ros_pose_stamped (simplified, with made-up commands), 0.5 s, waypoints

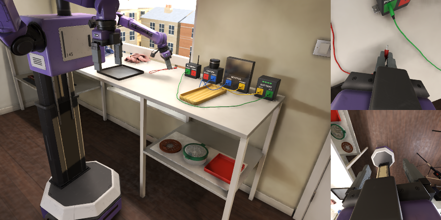R 447 -137 294, 0 0 -100, 0 -100 0, 94. L 273 620 82, 24 29 -93, 77 -64 0, 10. Base. Camera 1057 -755 537, -45 77 -45, 85 52 5
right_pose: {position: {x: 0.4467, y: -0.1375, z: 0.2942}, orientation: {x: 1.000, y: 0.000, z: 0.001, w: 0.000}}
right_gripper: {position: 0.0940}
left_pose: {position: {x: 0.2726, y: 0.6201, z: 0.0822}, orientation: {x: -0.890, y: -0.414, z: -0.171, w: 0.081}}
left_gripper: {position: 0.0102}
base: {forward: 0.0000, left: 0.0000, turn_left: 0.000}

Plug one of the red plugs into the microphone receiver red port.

right_pose: {position: {x: 0.4479, y: -0.1363, z: 0.2939}, orientation: {x: 1.000, y: -0.001, z: 0.000, w: 0.000}}
left_pose: {position: {x: 0.3863, y: 0.6548, z: 0.0672}, orientation: {x: -0.758, y: -0.624, z: -0.145, w: 0.121}}
left_gripper: {position: 0.0001}
base: {forward: -0.0001, left: 0.0000, turn_left: 0.000}
